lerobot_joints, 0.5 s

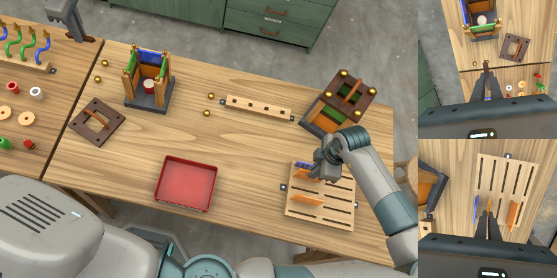R joints 92 82 -99 112 -93 83 -60, 469 -523 87, 0 0 -100, -100 0 0, 5. L joints 110 40 -104 87 105 -90 -44, 666 277 247, 0 0 -100, -100 -3 0, 13. Torso joints 698. Base. Camera 74 -196 1053, 41 2 -91, 22 -97 8
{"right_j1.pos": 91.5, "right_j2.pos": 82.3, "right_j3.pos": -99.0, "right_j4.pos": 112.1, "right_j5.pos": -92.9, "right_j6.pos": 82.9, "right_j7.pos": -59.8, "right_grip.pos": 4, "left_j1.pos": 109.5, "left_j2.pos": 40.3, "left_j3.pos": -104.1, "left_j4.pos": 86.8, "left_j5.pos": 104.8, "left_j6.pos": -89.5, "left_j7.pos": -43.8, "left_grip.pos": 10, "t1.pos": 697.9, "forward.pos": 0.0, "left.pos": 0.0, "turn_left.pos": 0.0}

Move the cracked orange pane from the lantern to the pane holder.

{"right_j1.pos": 90.1, "right_j2.pos": 82.1, "right_j3.pos": -99.6, "right_j4.pos": 112.0, "right_j5.pos": -93.8, "right_j6.pos": 81.1, "right_j7.pos": -59.6, "right_grip.pos": 0, "left_j1.pos": 109.5, "left_j2.pos": 40.3, "left_j3.pos": -104.1, "left_j4.pos": 86.8, "left_j5.pos": 104.8, "left_j6.pos": -89.5, "left_j7.pos": -43.8, "left_grip.pos": 0, "t1.pos": 697.9, "forward.pos": 0.0, "left.pos": 0.0, "turn_left.pos": 0.0}
